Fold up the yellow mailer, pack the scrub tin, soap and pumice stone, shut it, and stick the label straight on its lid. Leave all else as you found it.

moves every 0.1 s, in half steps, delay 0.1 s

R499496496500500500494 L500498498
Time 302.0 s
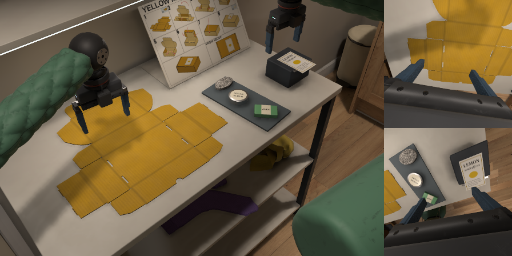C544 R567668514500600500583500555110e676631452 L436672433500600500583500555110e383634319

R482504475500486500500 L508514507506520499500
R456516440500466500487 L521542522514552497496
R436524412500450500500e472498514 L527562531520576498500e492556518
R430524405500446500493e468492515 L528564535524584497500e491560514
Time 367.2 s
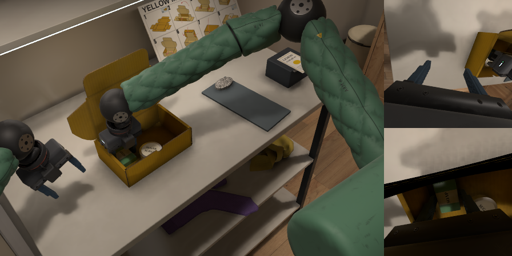C544 R441711436491599510574500567058e563611455 L415690396525594523570466563080e372657262

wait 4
R504496501
hold
hold
hold
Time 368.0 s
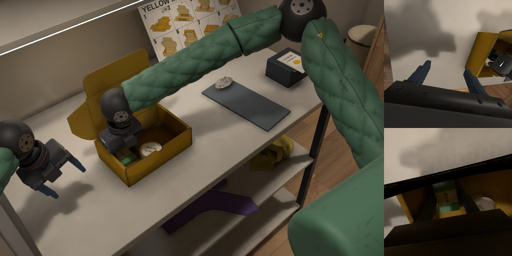C544 R441711437491599510574500567058e563611455 L415690396525594523570466563080e372657263

R502450500e496488493
R504404501e510470488
R516384507e525464491
R532406516500502500500e534474497
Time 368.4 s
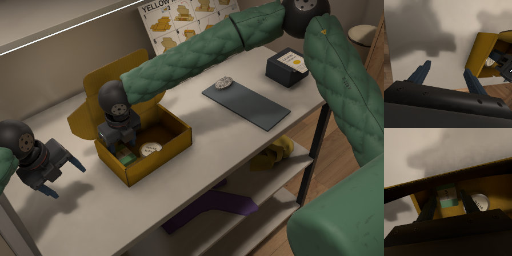C544 R441702437491599510574500567058e565607453 L415690397525594523570466563080e372657263

R561438536500518500500e552480505
R585470553500532500504e568486512
R598488565500540500500e575490515
R599492569500542500507e574494513
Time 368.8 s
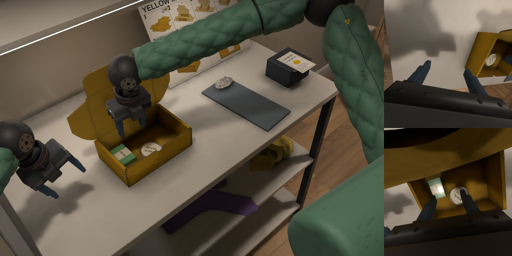C544 R455688445492599511583500556062e583599454 L415690396525594523570466563080e372657263

R597494569500542500500e572500511
R595494572500540500500e570504511
R594498576500538498500e568506512
R591500579500538498505e564508511
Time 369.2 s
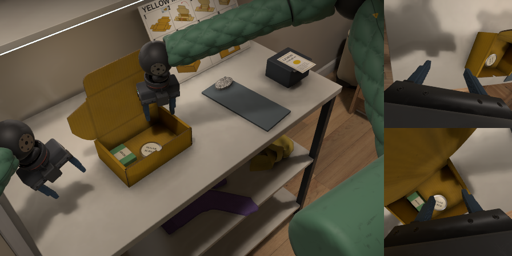C544 R471687457495599513594501533065e597598455 L415690396525594523570466563080e372657262

R587502579500536500500e559514510
R585500582500536500503e561528518
R582502585500536500500e558540522
R578506586502536500500e556560531
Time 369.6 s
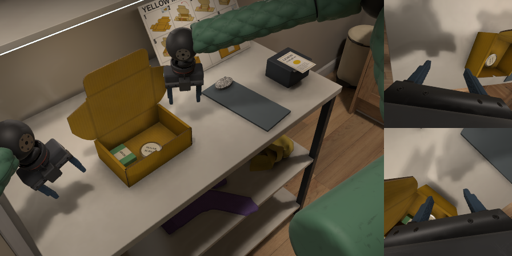C544 R491688476499599513600500504073e616602458 L415689396525594523570466563080e372657262

R577506590502536498500e549558526
R575508592500538498506
R569508593500540500500e535554521
R565512594502544500500e527554521
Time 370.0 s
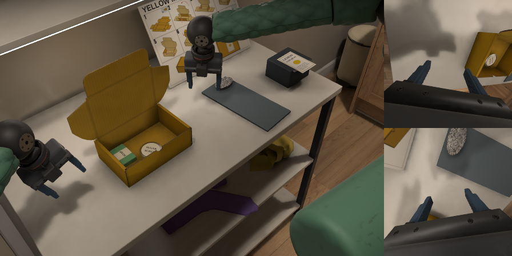C544 R505690493503599513598500480079e626609461 L415690397525594523570466563080e372657262

R563518601502550500500e512540516
R554518597500554500500e497528513
R542526579500560500500e491548523
R529532557502560500500e484548522
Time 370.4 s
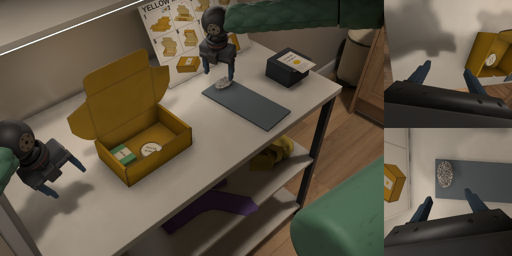C544 R517693513507599511586500448079e631617464 L415689396525594523570466563080e372657262

R514524528502538500500
R506506509502516500500
R502496498
hold
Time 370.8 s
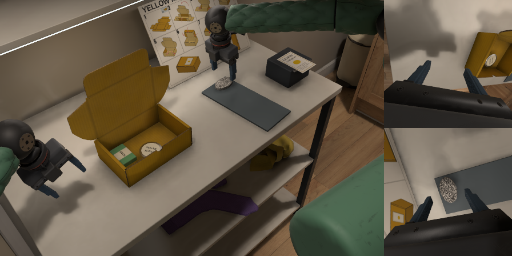C544 R521698521510599509567500426079e631622466 L415690397525594523570466563080e372657262

hold
hold
R500498500
R500498500
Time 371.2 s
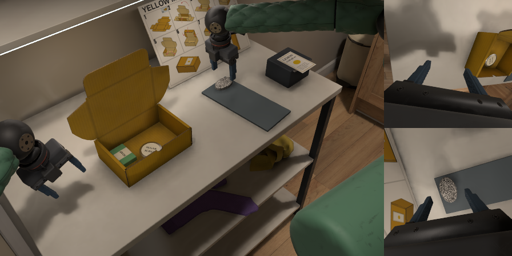C544 R521698521510599509567500426079e631622466 L415690396525594523570466563080e372657262

hold
R502498498
hold
hold
R502524500
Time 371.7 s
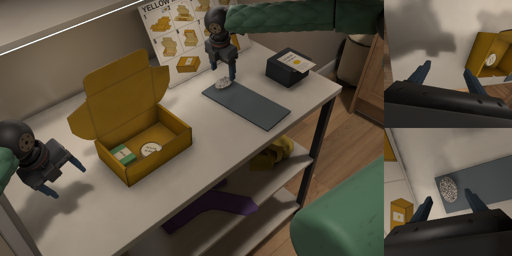C544 R520698520510599509567500426079e630622466 L415690396525594523570466563080e372657262

R502550500
R502560500
R502546500
R504524499e483514508
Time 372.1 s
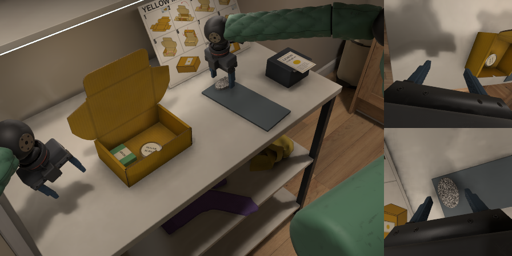C544 R520708521510599509567500426079e630626468 L415690397525594523570466563080e372657262

Re485506505
hold
R502496498500500500465
hold
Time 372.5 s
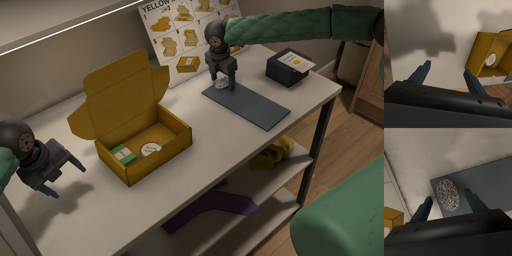C544 R520710520510599509567500426079e630627468 L415689396525594523570466563080e372657262

hold
R502498500
hold
hold
hold
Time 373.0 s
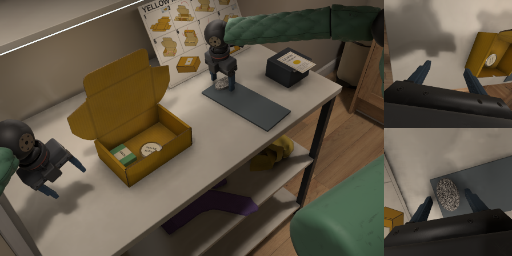C544 R520710520510599509567500426069e630627468 L415690396525594523570466563080e372657262

hold
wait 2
R502498500500502502494
hold
R502498500500500500500
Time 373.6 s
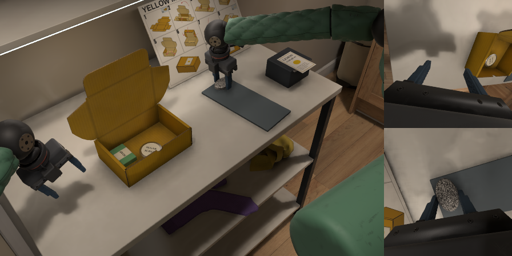C544 R520710521510599509567500426049e630627468 L415690396525594523570466563080e372657262

hold
R502496500
R502484500
R502468500
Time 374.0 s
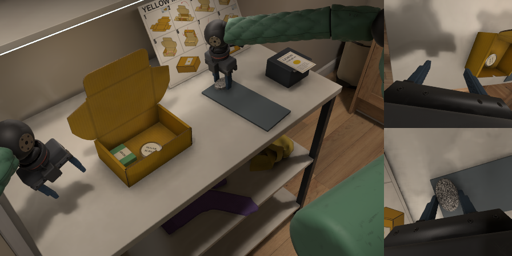C544 R520710521510599509567500426049e630627468 L415690396525594523570466563080e372657262

R503442497
R503430497e489478494
R502446500
hold
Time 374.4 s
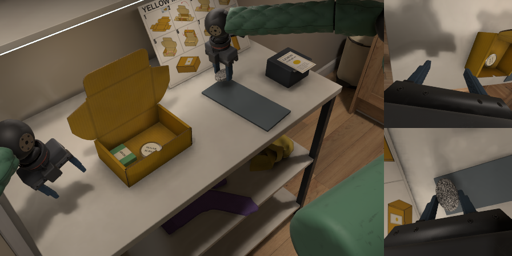C544 R520699521510599509567500426049e631624467 L415689396525594523570466563080e372657262

R502498500
hold
hold
hold
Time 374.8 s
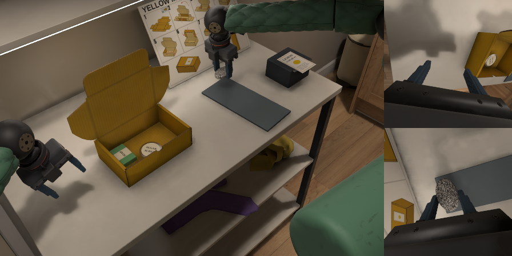C544 R520698521510599509567500426049e630622466 L415690397525594523570466563080e372657262

R503494497
hold
hold
hold
R487480470500490500500
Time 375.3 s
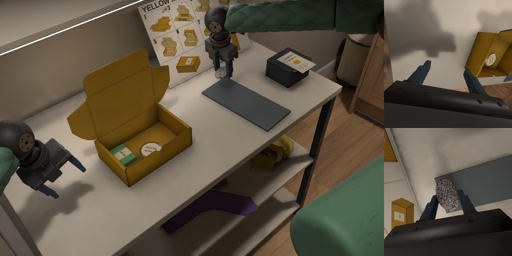C544 R521698520510599509567500426049e631622466 L415690396525594523570466563080e372657262

R471464441500478500500
R456464419500454500500e477484497
R448478413500434500500e473490500
R441486408498424500500e468496503
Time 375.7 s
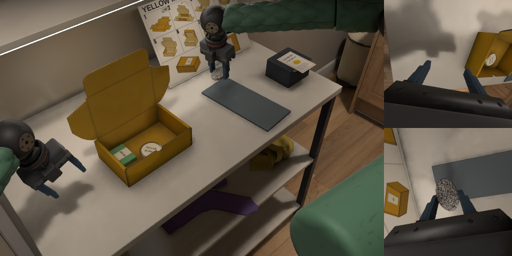C544 R515693511509599511578500438049e630620465 L415689396525594523570466563080e372657262

R438486411498428500500e464500506
R437486415498434500500e457502507
R434486414500434500500e450502507 L507498505
R433486416500436500500e444500506 L528502525
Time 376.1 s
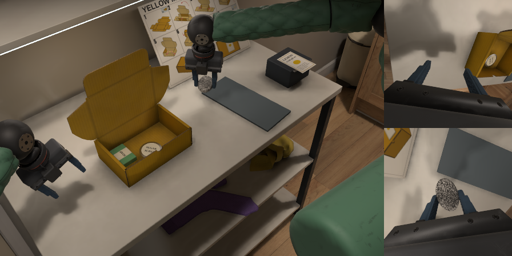C544 R502690493503599513599500485049e625618465 L415690396525594523570466563080e372657262

R429486417500436502500e440502507 L551508548498500500500
R426486422498434500500e436504508 L567510563
R427488426498432500500e432508507 L564512562
R420484425498432500500e426512506 L557510553
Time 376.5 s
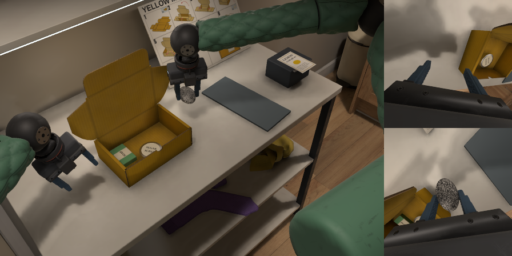C544 R487688476496599513595499530049e615617466 L423691405525594522570466563080e372656273

R419486427500436502500e421512503 L545508539
R423496435500460502500e416508500 L527516521
R429512444e416508498 L512524508
R456546468e438526505 L502524502
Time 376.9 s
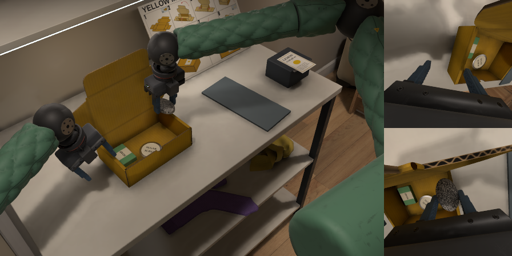C544 R470687462491599510575500567049e601617466 L432695413525594522570466563080e372656284

R486576491500500500500e466542513 L502516502
R504588501e481552518 L504514501500498500500
R504580501e481544514 L504518501
R502564500e484538512
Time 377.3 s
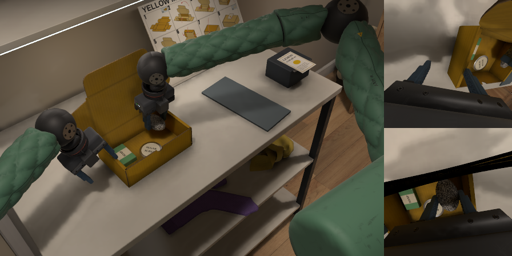C544 R465700458491599510574500567049e593622467 L432697414526594524570465563080e372657284

R502548500e488530509
R502526500e489518504
R502506500500500500511e490512502
R502496500e492508502
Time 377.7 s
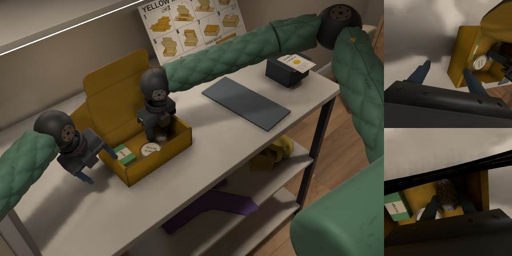C544 R465711458491599510574500567049e592627469 L432697414528593525569463562081e372658283

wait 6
R502498502
hold
hold
hold
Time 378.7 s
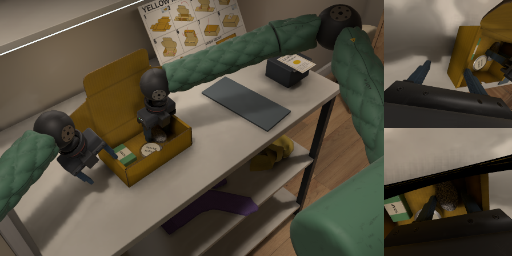C544 R465711458491599510574499567060e592627469 L432697414528593525569463562081e372658283

R502452500
R502410500500500502500e506470490
R502392500499496506500e518466490
R506410501501488512500e530482496
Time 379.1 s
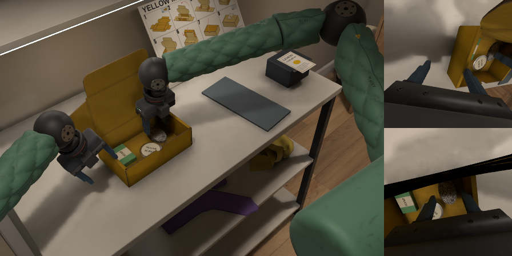C544 R465699458490599510574500567060e593623468 L432697414528593525569463562081e372658283

R517434513502472526500e568514510
R531458522502458538500e607546522
R545472537502450547500e630574525 L504516501
R551472548502448549492e637588520
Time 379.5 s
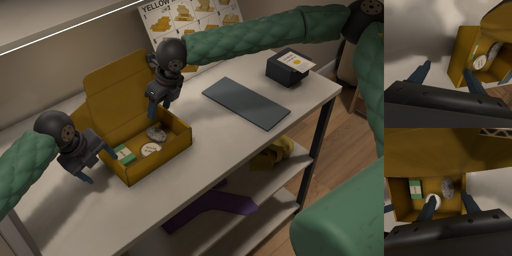C544 R470687462465593506552515584060e615627470 L432697414528593525569463562080e372658283

R551470558502448549500e630600513
R544468562502450547484e608602507
R536468572500448549500e583604505
R527470576500448549493
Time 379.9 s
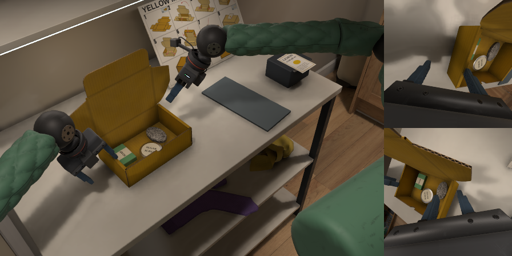C544 R478681473439579491517523596044e635641471 L432697414528593525569463562081e372658283

R510472576502450549500
R497472572502450549492
R481476561500450549500
R470478551500448549496
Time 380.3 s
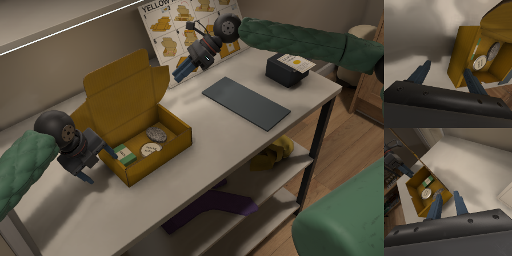C544 R480676488424556467474520594028e642661472 L432697414528593525569463562081e372658282

R460482533500448549500e409594515
R456486514502452547500e398588512
R448492485502462536500e397586506
R448496460499476525512e415572502
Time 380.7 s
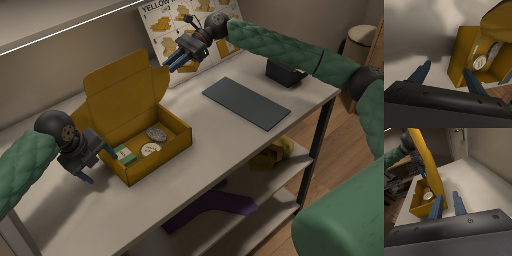C544 R472673494426532441439504579024e628680475 L432697414528593525569463562080e372658283

R481496441499488513500
R517498435499496504530
R519496439
R498498443500500500507e502504500
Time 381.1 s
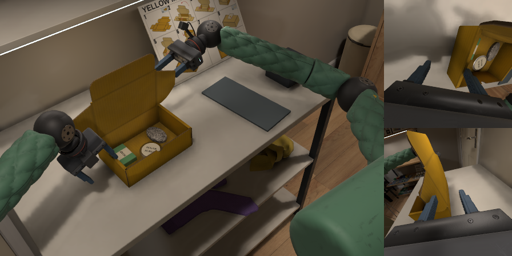C544 R470673482428526436433500575054e624690474 L432697414528593525569463562081e372658283

R478498447
R471498451
R467500452
R464498459500500500484e468502503
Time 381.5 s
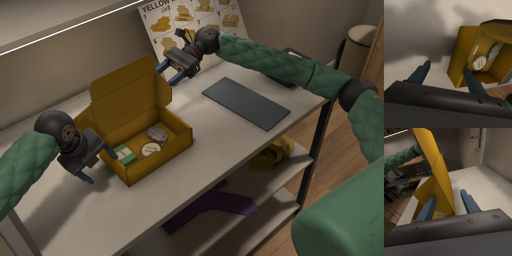C544 R465672473428526436433499574060e622690475 L432697414528593525569463562080e372658283

R461498463e460502503
R462498474500500500466e460502503
R465500481e462502502
R472500492500500500482
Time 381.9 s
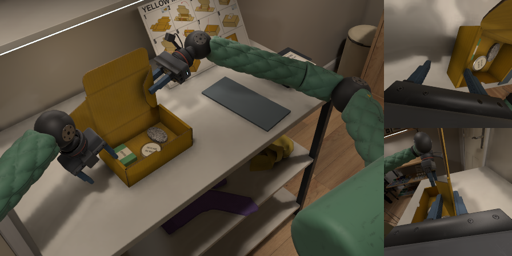C544 R458672467428526435433499574026e618689475 L432697414528593525569463562081e372658283

R483498498
R489498498
hold
R493498497500502500497
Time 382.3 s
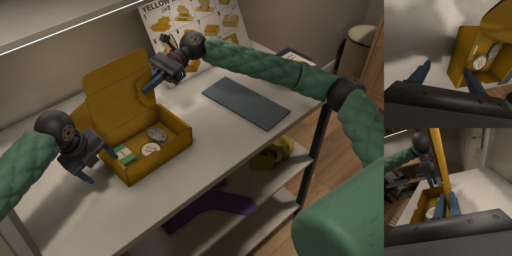C544 R456672467429526435432499574010e614689475 L432697414527593525569463563080e372658283

R495500497500502500507
hold
hold
hold
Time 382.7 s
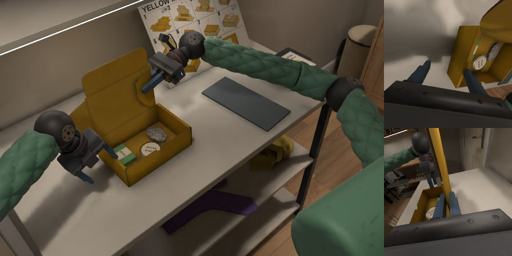C544 R455672467429526435432500574010e613689475 L432697414527593525569463563081e372658283

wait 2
R505498505498502498527
R517498515497502497535
R536498533498502498500
R553498548500502500531e530504498
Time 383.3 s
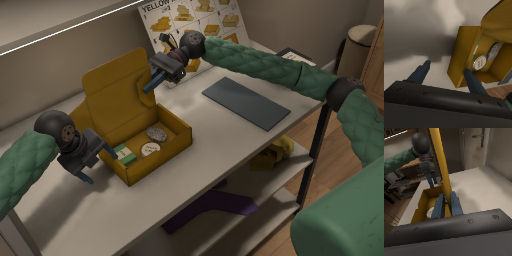C544 R457673469429527434432502574026e614689475 L432697414528593525569463562082e372658283

R562498552e534504497
R566496551500502498500e540494497 L502514498
R566502529495512485500 L502504498
R568504510491526467507 L502490498
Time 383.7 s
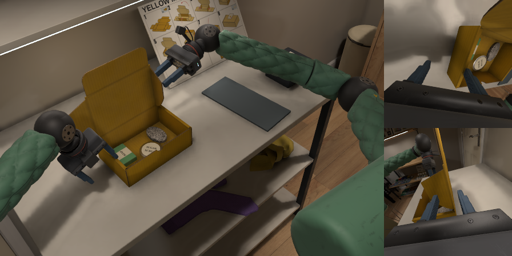C544 R469673479428527436434503575046e623689475 L432697414528593525569463563081e372658283

R562504493487538452500 L499476494
R557504490485546442507 L489462494501504506500
R550510485484550436500 L460452506526522507500
R543516482484550436508e533400491 L431450523554544511493
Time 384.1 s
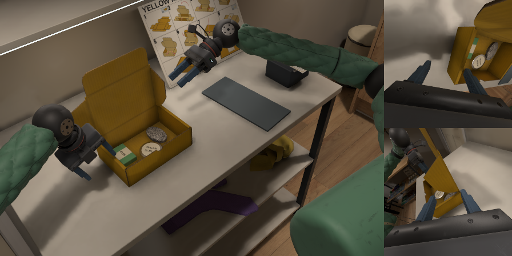C544 R481675478426547453463530588060e640676473 L431692414526593525571464560080e372656283

R532524479484550436500e509408494 L417450530570554511500e496540433
R524530476485550438507e487420499 L420452536572554511475e499542439
R515534474485548438500 L428452538572554511500e499544457
R511538475485546440505 L441462539568552512483
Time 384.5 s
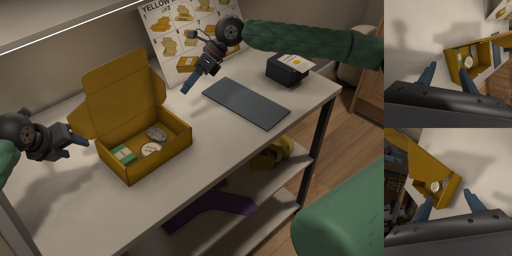C544 R488680474439574470513546588075e646657471 L415682421535576555588453509055e371662270

R507534476485544442500 L454462541566550510500
R505532474486544444500 L464464541566550510500
R504534472487538452500 L476470540566550510485
R504536471492530463500e442470504 L490476539568550510500
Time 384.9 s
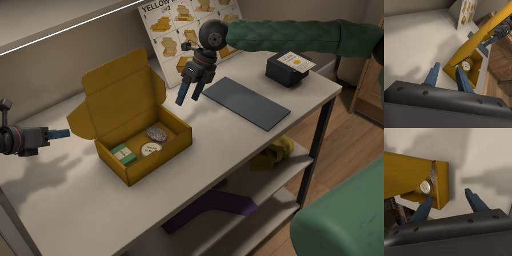C544 R488689469467591477560539570080e633642471 L405675430555547569583471453024e371677269

R505538476495518477500e460488505 L509482541561546509500
R505534487498508490500e477506505 L532488546546534506500
R505532495e483516506 L544492544529524504500
R503524497 L532496526515512501500
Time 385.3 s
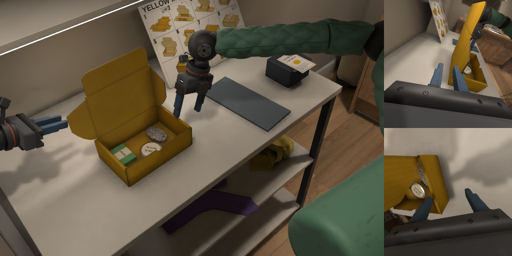C544 R489696465475594477570534563080e630640472 L407673438570528566569495428024e372688277

R502514498 L520494498504502499512
R501516496 L535496472e500502480
R502520498 L554496466500500500530e499498478
L558498483e500498498
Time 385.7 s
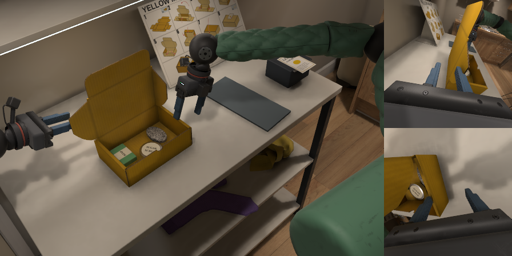C544 R489697465473593476569536563081e630642472 L414672436572526565568497426045e373690279

L557498508500500500506
L554498523
L553498525
R502518498 L549500528500500500500
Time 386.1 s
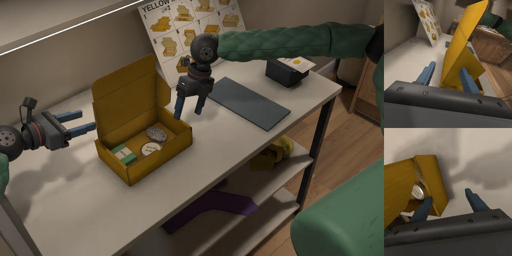C544 R489697465472593476569537562081e630643472 L424672437572526565567497426060e373690279

L546500531500500500484e503502544
L541500536e504502546
L530498536500500500466e504500548
L519496533e505504544
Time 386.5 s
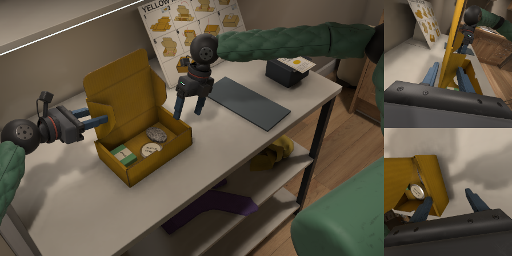C544 R489697465472593475569537562081e630643472 L432673443572526564567497426034e373690286

L510496527500498502483
L506498517
hold
L505500505
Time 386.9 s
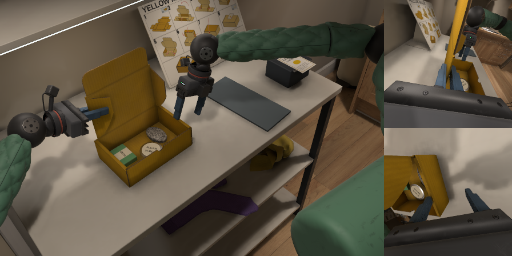C544 R489697465472593475569537562081e630642472 L433672447572526565567498426009e374689291

L503500505500500500497
hold
L505500505
hold
